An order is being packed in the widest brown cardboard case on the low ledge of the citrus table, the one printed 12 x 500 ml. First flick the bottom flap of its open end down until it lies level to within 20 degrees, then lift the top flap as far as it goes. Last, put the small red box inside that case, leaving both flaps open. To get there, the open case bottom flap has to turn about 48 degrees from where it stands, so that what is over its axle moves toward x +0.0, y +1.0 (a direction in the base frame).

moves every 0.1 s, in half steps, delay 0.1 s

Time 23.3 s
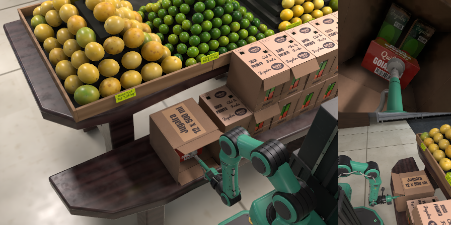C548 R534858507446506584568444548000e564774459

hold
hold
R497504501497498498500
R497508501497500498530
R497510501497500498500
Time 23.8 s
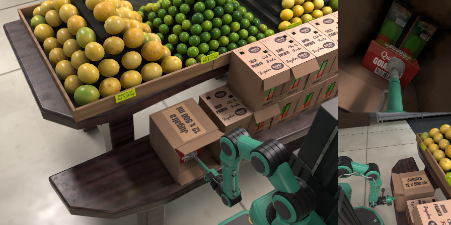C548 R534860507446507584567444549000e564775460

hold
hold
R501500498
R506494487498506499500
R510490476495516497500
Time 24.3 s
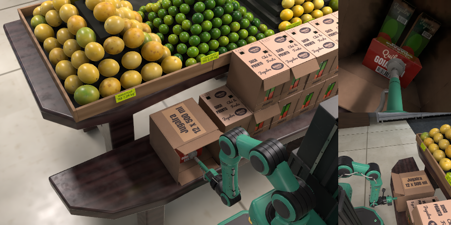C548 R534861507446509583567445550040e564775460

R514486462490524497500
R517484449489530496500
R518480439485532498500
R515476432479530499500
R514474427475528503500
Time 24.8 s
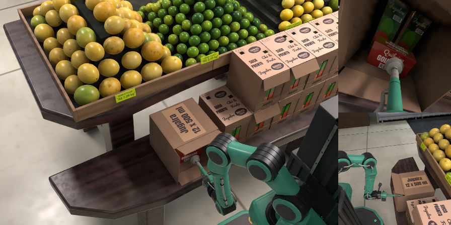C548 R537857496464519592574446540040e549766443

R512472423473528507500
R510472422473526507500
R510472422473524507500
R509474424473524507500
R507476430473524507500
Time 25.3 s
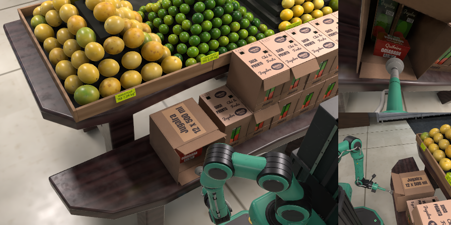C548 R541850477484539591585459533040e544743417

R505482445478518505500
R503488460485512502500
R501494479490508501500
R500498493
hold
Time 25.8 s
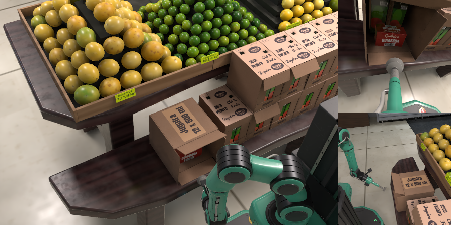C548 R542845464494553585590467527040e550729406

hold
hold
hold
hold
hold
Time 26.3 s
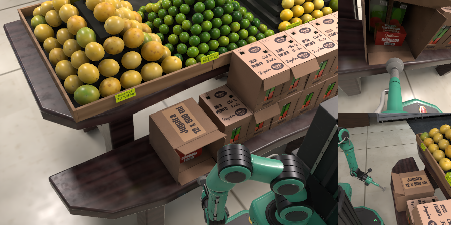C548 R542845463495553584591468526040e550729406

hold
hold
hold
hold
hold
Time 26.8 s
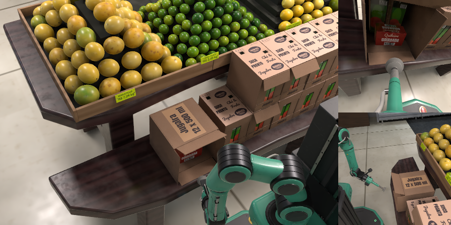C548 R542845464495553584591468526040e550729406

done
